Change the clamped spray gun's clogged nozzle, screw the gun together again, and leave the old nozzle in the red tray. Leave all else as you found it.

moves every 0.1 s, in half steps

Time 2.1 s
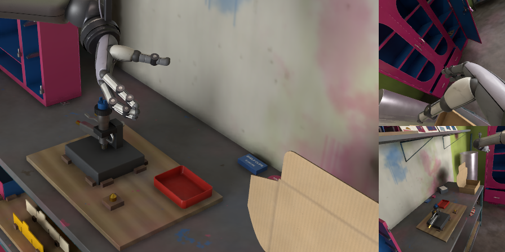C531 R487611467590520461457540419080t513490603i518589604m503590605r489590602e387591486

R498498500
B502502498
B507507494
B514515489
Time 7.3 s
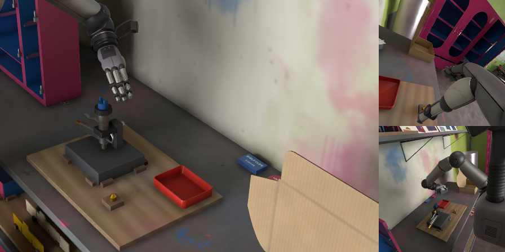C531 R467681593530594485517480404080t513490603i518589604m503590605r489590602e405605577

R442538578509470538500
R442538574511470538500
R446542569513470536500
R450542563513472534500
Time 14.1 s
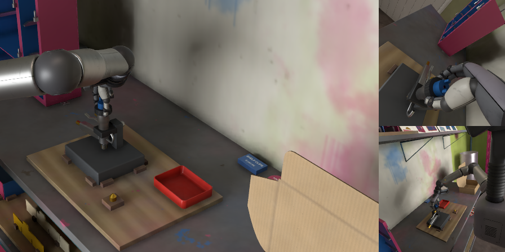C531 R452704611500600500454500589036t516514604i520563605m504563605r491534553e440637526

R496498500500420500500r500500498
R496498498500406502500t496535488r500500498
R498498498500390502500t493535487r500500498
R498496498500376502500
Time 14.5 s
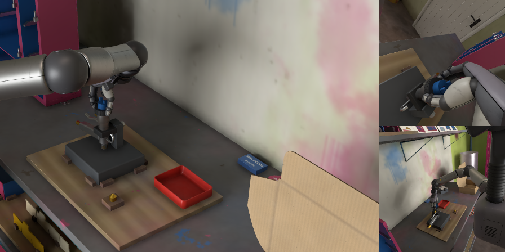C531 R452704611500600499418500557034t521515604i519562605m504562605r491534551e443641536

R498496500500368500500t491534487r500501498
R498496502502364500500
R498498504500364500500
R498498506500364500500i498482495r500501498
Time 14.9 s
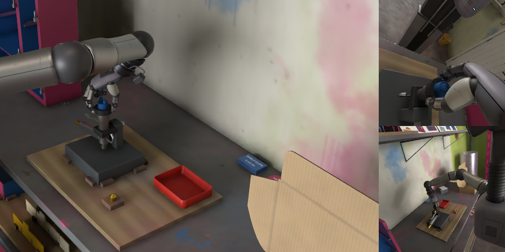C531 R452704610500600500400500494036t513514604i520561605m505563605r491535549e442644554

R498496506500364500500
R496496506500364500500e476482569
R496496506500364500500e469456555
R494496506500364498500e465436545
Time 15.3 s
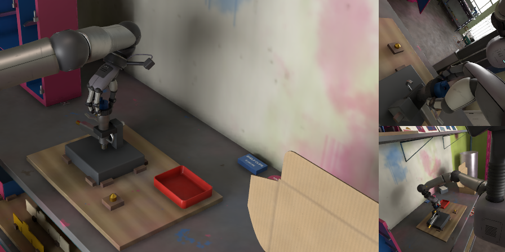C531 R452704610499600500440500420036t512514604i521561605m506563605r491536547e438642565

R494496506500366498500
R494496504500366500500e476438505
R494496504500364500500
R492496502500364500500
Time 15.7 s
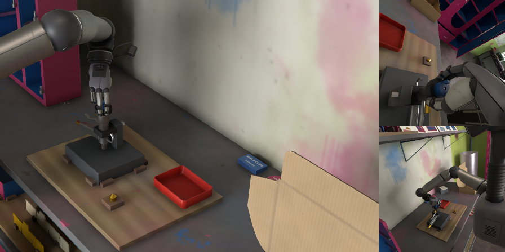C531 R453704611499600500512500401036t512514604i521561605m506563605r491536547e434632568

R492496502500364500500
R492496502500364500500
R492496500502364500500t501535488r500501499
R492496498502362500500
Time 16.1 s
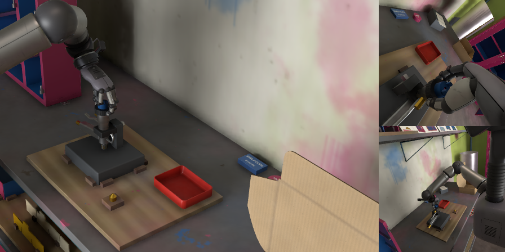C531 R453704611500600499578500437036t512514604i521561605m506563605r491536547e434625560

R492496498502362500500
R494496498500364500500
R494498496500364502500
R494498496500364502500
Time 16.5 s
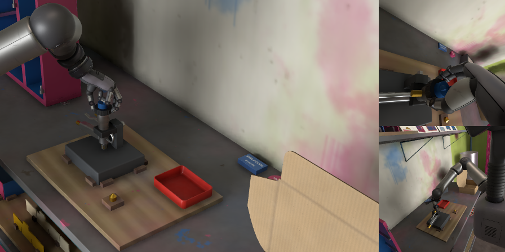C531 R452704612500600499600500509036t512514604i521561605m506563605r491536546e436622544

R494498496502364502500e507526378
R496498496502366502500
R498498496502386500500
R498498496502410500500t501528493i498486497m499485495
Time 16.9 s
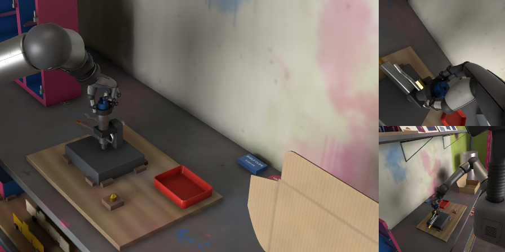C531 R452704611500600499567501574036t512514604i521561605m506563605r491536546e436625527

R498498496502444500500t500510499i499495499m500494499
Rt499499500i500501500m500501500
Rt499498500i500502500m500502500
R498498498502496502500t498497500i500502500m500503500
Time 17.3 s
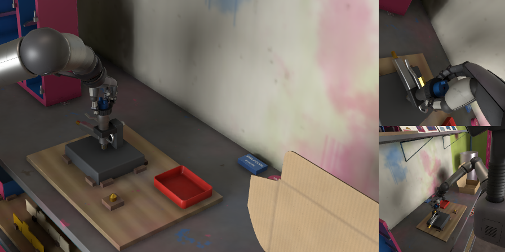C531 R452704611501600499547501588040t514512605i521564606m505565606r491536546e436626524

Rt499496500i500503500m500503500
Rt499491499i499510499m500511499r500499504
Rt500494499i499511499m500508499r500497505
Rt500497500i499506500m500504500r500498506
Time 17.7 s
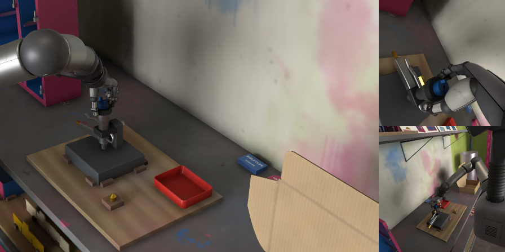C531 R452704611500600500547500588056t512505604i521573605m505574605r491535550e436626523

Ri499501500m500499500r500499505
Rr500500504
R496498504t500501500i500499500
Ri500499500
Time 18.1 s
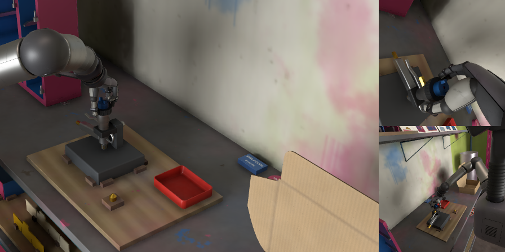C531 R452703611500600500547500588057t512505604i520574605m505574605r491534555e436626524

hold
hold
hold
R498500500500522500500e502504504
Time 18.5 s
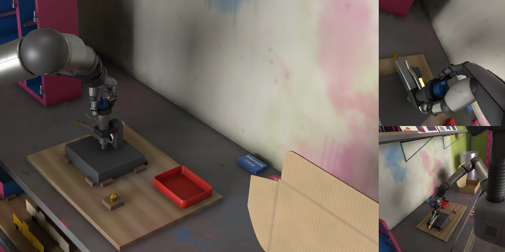C531 R452703611500600500547500588055t512505604i520573605m505574605r491534555e436626524

R498500500500548500500
R498500502498584498500
R498498502500610498500
R498496504500628498500
